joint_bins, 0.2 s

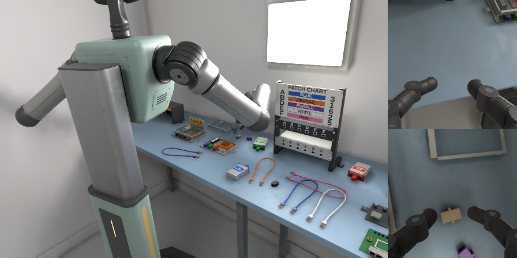R joints 32 32 -25 81 -76 -31 120, 604 -192 53, 27 40 -88, 92 -39 11, 34, tips 0 -27 145, 23 102 129, 0 25 146, -23 101 130. L joints -47 37 57 125 -72 1 137, 345 441 167, 61 -35 -71, -50 -86 0, 34, tips 0 27 145, 23 -96 135, 0 -25 147, -23 -100 131. Torso joints 842. Base. Camera -632 -690 660, 77 49 -40, 50 -86 -9

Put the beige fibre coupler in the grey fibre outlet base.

146 130 104 112 125 135 122 69 128 128 128 128 128 128 128 128 128 128 128 128 128 128 128 128 128 128 128 69 128 128 128 128 128 128 128 128 128 128 128 128 128 128 128 128
